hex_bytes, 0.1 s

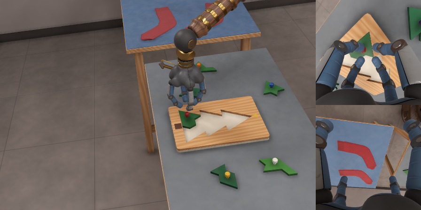R 373 813 2115, 0 100 0, -53 0 -85, 195, tips 0 -110 179, 109 0 179, 0 109 179, -109 0 179. L 28 1068 1320, -2 100 -1, -19 1 98, 35, tips 0 27 179, 27 0 179, 0 -27 179, -27 0 179. Base. Camera 1145, -5 63 78, 100 8 0

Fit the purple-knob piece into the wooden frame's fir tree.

8008008008008008000008008008008008008008008008008008008007949237D67FA80778DD1A800800800800800800800800800800800800800800800
